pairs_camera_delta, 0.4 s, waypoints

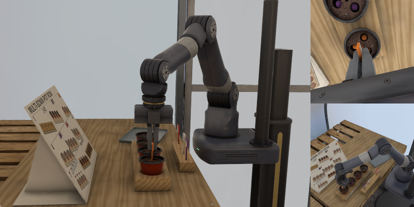R -9 125 1133, -3 98 21, 100 2 8, 4. Base. Camera 447, 2 -98 -18

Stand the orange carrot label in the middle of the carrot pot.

position x=+0 y=+1 z=+0 rotation rx=-0.1 ry=+0.0 rz=+0.0 grip=+16 | base forward=+0 left=+0 turn_left=+0.0
